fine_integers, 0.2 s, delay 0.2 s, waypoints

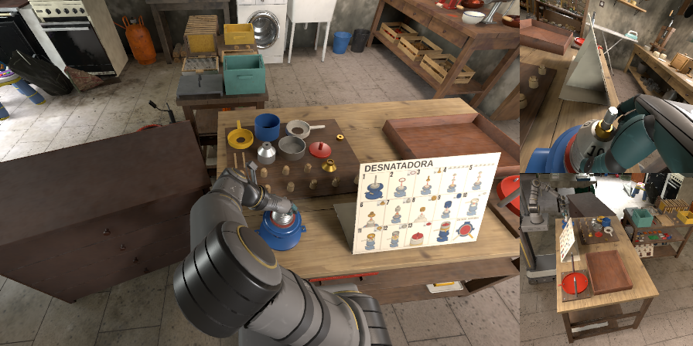R 390 45 148, 36 -22 -91, -48 -88 2, 38, tips 13 5 104, 13 75 106, 5 37 60. Base. Head -6 49. Camera 17 152 741, 66 -7 -75, -10 -99 0
39047,4507,14785,28619,-7239,6239,3848,1279,481,10449,1297,7511,10566,523,3667,6028,0,0,0,-1007,8516

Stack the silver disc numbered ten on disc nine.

39073,4508,14581,28647,-7250,6251,3799,1288,597,10454,1292,7459,10567,521,3666,6068,79,12,0,-1022,8479
